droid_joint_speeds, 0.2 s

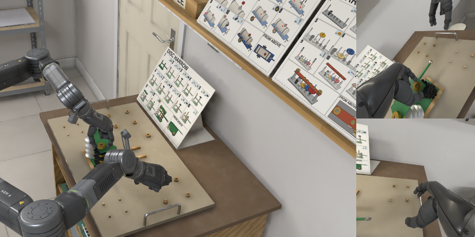R joints 123 68 -114 106 -105 50 -106, 563 -304 162, 14 40 -91, 94 -34 0, 69, tips 15 5 124, 24 89 125, 6 89 125, -10 41 66, -21 39 60. L joints 103 18 -87 105 64 -78 67, 484 -54 152, -1 0 -100, -92 40 0, 19, tips 16 -23 124, 15 -70 125, 6 -43 70, -10 -40 62, -21 -39 55. Torso joints 215. Base. Camera 64 -1255 1157, 43 71 -56, 88 -46 9

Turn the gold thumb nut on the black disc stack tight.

[0.01, 0.00, 0.00, 0.00, 0.00, 0.01, 0.00, 0.28, 0.000, 0.000, 0.000, 0.000, 0.000, 0.000, 0.000, 0.000, 0.000, 0.000, 0.000, 0.000, 0.000, 0.000, 0.000, 0.11, -0.60, -0.09, -0.31, -0.12, -1.26, 1.98, 0.81, 0.000, 0.000, 0.000, 0.000, 0.000, 0.000, 0.000, 0.000, 0.006, 0.001, -0.002, 0.007, 0.000, 0.001, 0.005, -0.002, 0.000, 0.000, 0.00]
